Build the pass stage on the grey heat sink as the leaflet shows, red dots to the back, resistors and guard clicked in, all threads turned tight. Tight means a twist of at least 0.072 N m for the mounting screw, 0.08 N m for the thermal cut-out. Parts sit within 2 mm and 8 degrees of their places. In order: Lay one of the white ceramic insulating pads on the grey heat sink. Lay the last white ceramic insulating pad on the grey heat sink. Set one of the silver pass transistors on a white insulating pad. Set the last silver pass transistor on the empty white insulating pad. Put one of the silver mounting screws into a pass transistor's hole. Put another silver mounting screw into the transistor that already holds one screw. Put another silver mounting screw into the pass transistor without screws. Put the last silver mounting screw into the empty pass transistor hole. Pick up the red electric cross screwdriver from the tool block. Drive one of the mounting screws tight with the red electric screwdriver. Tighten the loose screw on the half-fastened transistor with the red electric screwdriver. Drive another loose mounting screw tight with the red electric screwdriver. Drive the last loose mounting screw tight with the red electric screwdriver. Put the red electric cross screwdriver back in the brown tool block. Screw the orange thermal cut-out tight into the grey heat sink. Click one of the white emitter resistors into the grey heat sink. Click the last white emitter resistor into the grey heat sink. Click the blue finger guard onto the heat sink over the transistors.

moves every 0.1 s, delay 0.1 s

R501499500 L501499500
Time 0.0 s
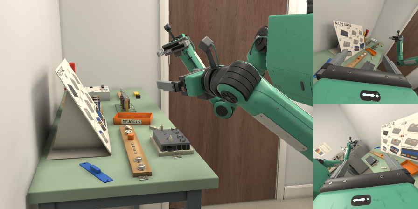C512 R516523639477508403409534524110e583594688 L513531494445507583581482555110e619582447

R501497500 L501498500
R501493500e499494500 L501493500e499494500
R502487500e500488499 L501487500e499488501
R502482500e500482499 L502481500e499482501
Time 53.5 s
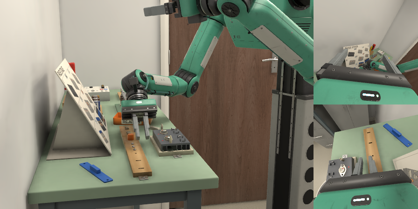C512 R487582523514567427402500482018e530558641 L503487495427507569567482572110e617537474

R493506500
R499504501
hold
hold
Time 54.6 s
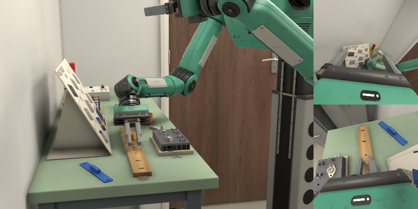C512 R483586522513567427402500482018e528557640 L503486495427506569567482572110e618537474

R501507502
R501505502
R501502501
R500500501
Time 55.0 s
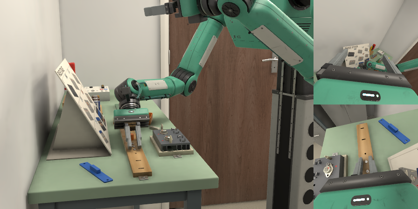C512 R483589522513567427402500482018e528557640 L503486495427506569567482572110e618537474

R500500501
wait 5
R501500501
hold
hold
R501500501500500500489
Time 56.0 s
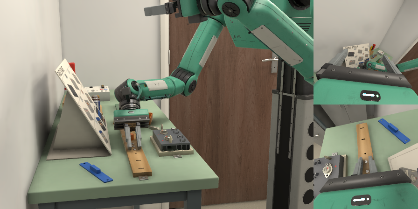C512 R483589522513567427402500482018e528557640 L503486495427506569567482572110e618537474

hold
hold
hold
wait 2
R500493501
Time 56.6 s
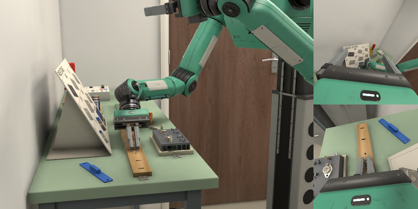C512 R483589522513567427402500482008e528557640 L503486495427506569567482572110e618537474

R501486502
R506482504
R515483508e507505506
R527483514e514510513
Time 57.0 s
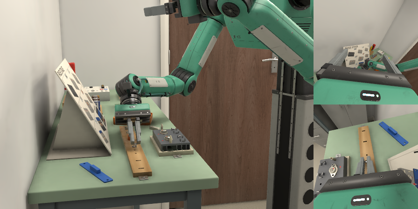C512 R485584523513567427402500482008e528557641 L503486495427506569567482572110e618537474

R537483519e519512520
R543486522e521513524
R542489521e522512522
R533495517
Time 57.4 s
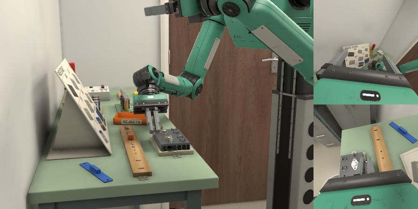C512 R500578530513567427402500483008e536562649 L503486495427506569567482572110e618537474

R522500511
R511504505
R504505503
hold
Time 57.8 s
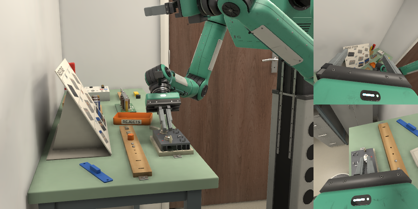C512 R508579534513567427402500483008e542565655 L503486495427506569567482572110e617537474

hold
hold
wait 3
R501500501
R501501501
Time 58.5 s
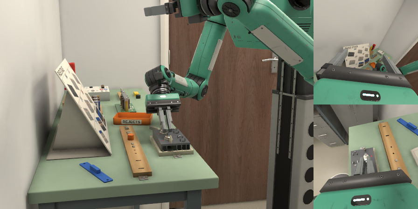C512 R508579534513567427402500482008e542565655 L503486495427506569567482572110e617537474

R501503501
R500503501
R500503501
R500503501
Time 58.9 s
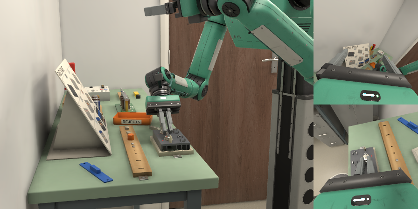C512 R508580534513567427402500482008e542565655 L503486495427506569567482572110e617537474

R501503501
R501502502
R500501502
R500500501
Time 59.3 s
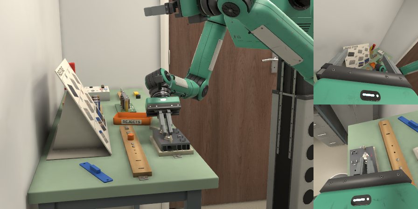C512 R508582534513567427402500482008e543565656 L503486495427506569567482572110e617537474

R500499501
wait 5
R500499501500500500506
hold
hold
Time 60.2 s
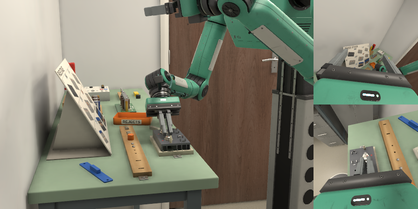C512 R508582534513567427402500482009e542565655 L503486495427506569567482572110e617537474

hold
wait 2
R501495501
R500491501500501500504
R495490500500502500500
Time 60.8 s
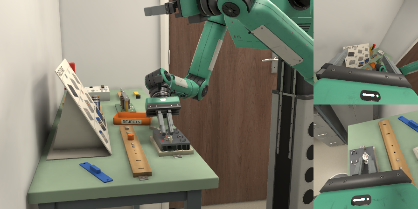C512 R508581534513567427402500482014e542565655 L503486495427506569567482572110e617537474

R488492499500504500500
R474497496500507500500
R461502494500511500500
R454507493500513500500e493496484
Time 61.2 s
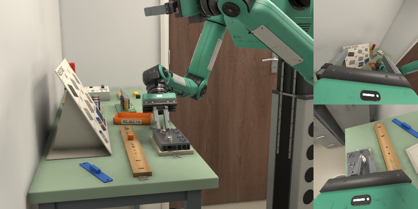C512 R503578533509567426401500488018e540564653 L503486495427506569567482572110e617537474

R455509493500513500500e494496482
R465510495500510500500
R475509497500507501500
R487509500500504501500
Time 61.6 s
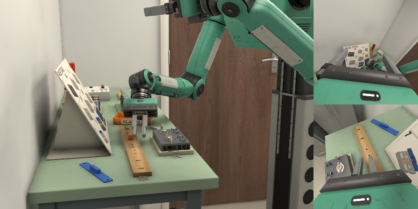C512 R484582529496567426400501506018e537562647 L503486495427506569567482572110e617537474

R496506502
R500502502
hold
hold
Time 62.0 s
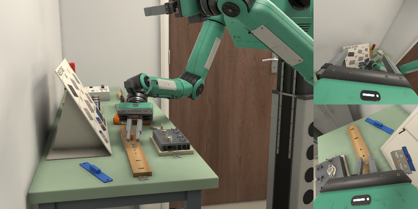C512 R481585529493567426400500509018e537562646 L503486495427506569567482572110e617537474

hold
R501499501
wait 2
R501502501
R501505501
R501507501
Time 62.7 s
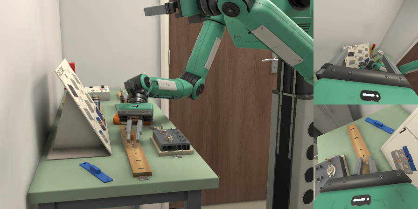C512 R481586529493567426400500509018e537562646 L503486495427506569567482572110e617537474

R501507502
R500505502
R500503501
R500501501
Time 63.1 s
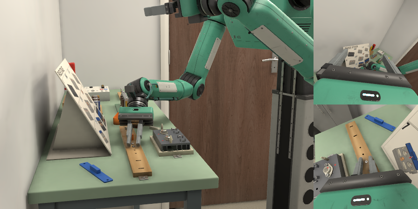C512 R481589529493567426400500509018e537563647 L503486495427506569567482572110e617537474

hold
hold
R501500501500500500490
hold
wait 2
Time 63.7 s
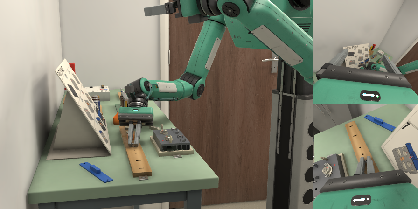C512 R481589529493567426400500509008e537562647 L503486495427506569567482572110e617537474

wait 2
R500494501
R501487502
R506482505500497500500
R515482509500494500500
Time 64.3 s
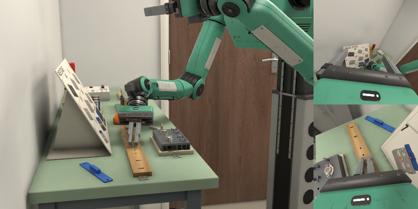C512 R481587529493567426400500509008e537562647 L503486495427506569567482572110e617537474

R527482516499491500500e504503515
R538483523499489500500e508505522
R542486527500487500500e507504527
R542489526500487499500e506503526
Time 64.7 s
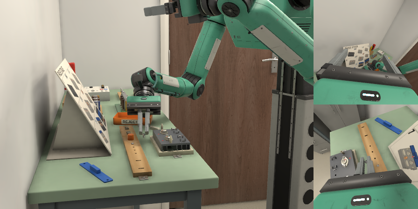C512 R491580535502567426400500497008e538564654 L503486495428506569567482572110e617537474

R533495520500490499500
R522500514500494500500
R511504507
R504504503
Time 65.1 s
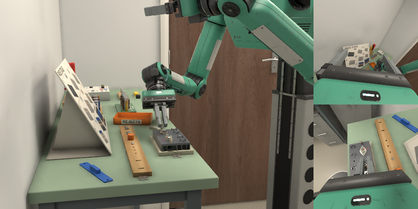C512 R506577544512567427401500483008e541565663 L503486495427506569567482572110e617537474

hold
hold
hold
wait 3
R501500501
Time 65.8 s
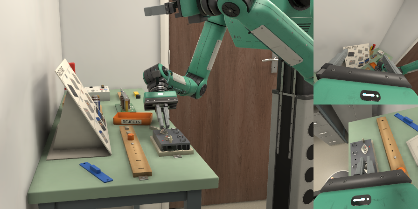C512 R506579544513567427402500483008e542565664 L503486495427506569567482572110e617537474

R501502501
R501503501
R501503501
R501503501
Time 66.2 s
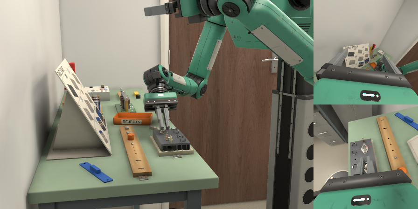C512 R507580544513567427402500483008e542565664 L503486495427506569567482572110e617537474

R500503502
R500502502
R500502501
hold
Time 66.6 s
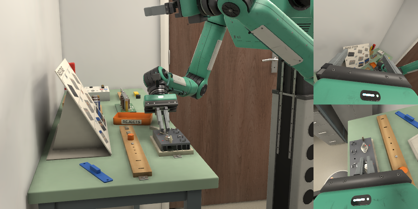C512 R507581544513567427402500483008e543565665 L503486495427506569567482572110e617537474

R501500501
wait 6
R500499501500500500506
hold
hold
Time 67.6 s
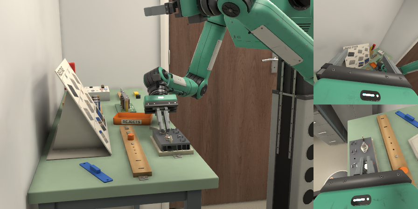C512 R507582544513567427401500483014e543565664 L503486495427506569567482572110e617537474

hold
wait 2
R501495501
R500491501499500500504
R495490500499501500500
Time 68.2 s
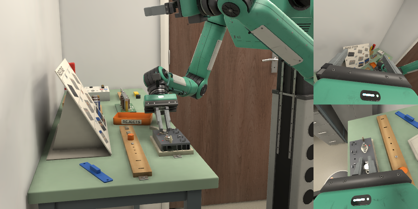C512 R507580544513567427402500483014e543565664 L503486495427506569567482572110e617537474

R488492498500504500500
R475497494500508500500
R462502490500511500500
R455507488500512500500e491497479
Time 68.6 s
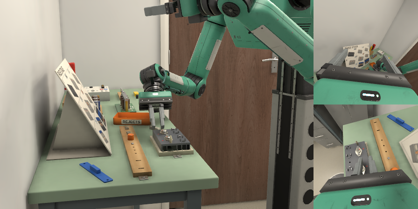C512 R499579542507567426400500491018e540565662 L503486495427506569567482572110e617537474

R456509489500513500500e493497478
R466510492500510500500e495497483
R476510495500507501500
R488509498
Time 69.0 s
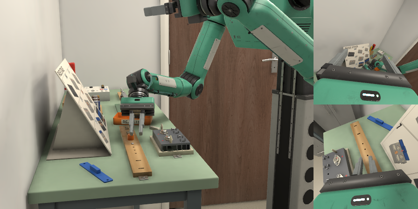C512 R482583537496567426400501506018e537563654 L503486495427506569567482572110e617537474

R496506500
hold
hold
hold
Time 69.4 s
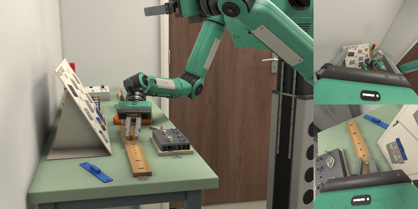C512 R480585536494567426400500508018e537563653 L503486495427506569567482572110e618537474

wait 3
R501502502
R501504502
R500507501
R500507501
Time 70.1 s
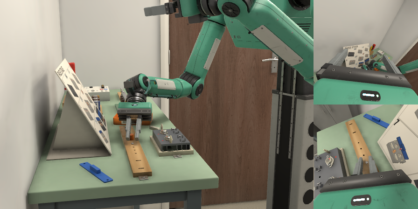C512 R480587537494567426400500508018e537563653 L503486495427506569567482572110e617537474

R501506501
R501503502
hold
R500500501
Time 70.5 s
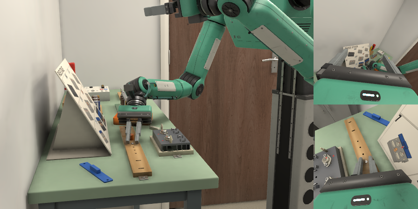C512 R480589537494567426400500508018e537563653 L503486495427506569567482572110e617537474

hold
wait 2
R500500501500500500490
hold
hold
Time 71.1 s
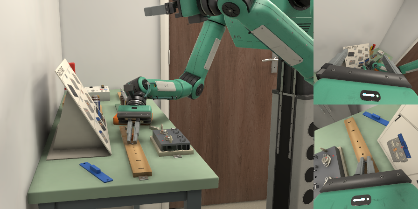C512 R480589537494567426400500508008e537563653 L503486495427506569567482572110e617537474

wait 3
R501493501
R502486502
R507482505499498500500
R514483509499495500500
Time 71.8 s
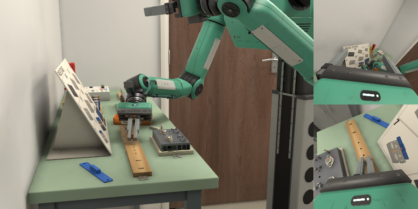C512 R481585537494567426400500507008e537563654 L503486495427506569567482572110e617537474

R526483517500491499500e503502516
R537484523500488499500
R543486527500487500500
R542489526500487500500
